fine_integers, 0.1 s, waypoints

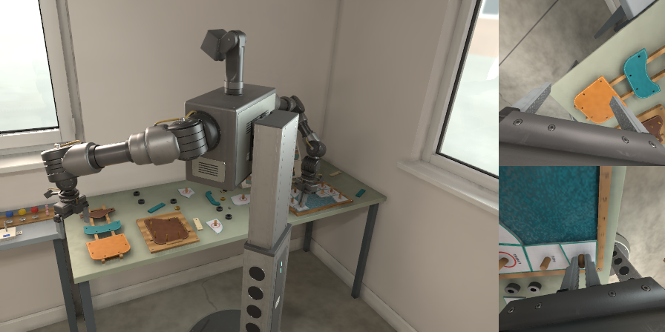R -111 -502 41, 8 15 -99, -87 49 0, 12. L 577 259 132, 0 0 -100, 0 -100 0, 110. Base. Camera -482 1143 970, 34 -85 -41, -92 -39 5
-11088,-50231,4060,-15096,25824,1305,1159,57702,25862,13196,31416,2,-13,11000,0,0,0

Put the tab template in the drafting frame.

-11008,-50222,3742,-15146,25825,1299,0,57706,25834,13218,31411,6,-9,11000,3,-8,-6
